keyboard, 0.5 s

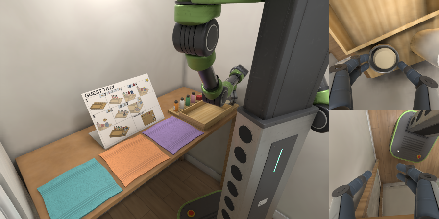R 547 690 966, 0 100 0, -74 0 -67, 55, tips 0 -37 146, 12 36 147, -12 36 147. L 429 627 1213, 0 100 0, -26 0 97, 63, tips 0 40 145, 12 -41 146, -12 -41 146. Base. Camera 677, -1 50 87, 100 2 0

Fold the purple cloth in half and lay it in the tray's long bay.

L> a1 r24 s1 x1
